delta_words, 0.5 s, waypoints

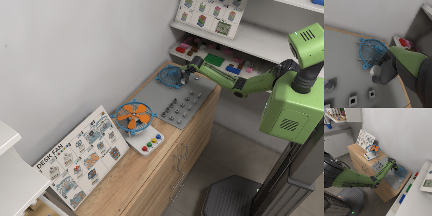R 153 1143 1268, 1 100 -6, -37 6 93, 21, tips 15 22 124, 15 71 125, 7 44 65, -10 42 57. Base. Camera 2041, 1 74 67, 100 -1 0

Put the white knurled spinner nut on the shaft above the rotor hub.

R left 50 up 26 near 30 tipnear 1 ccw 9 close 15t501513497i502487497m500501498r500501499 B500500500
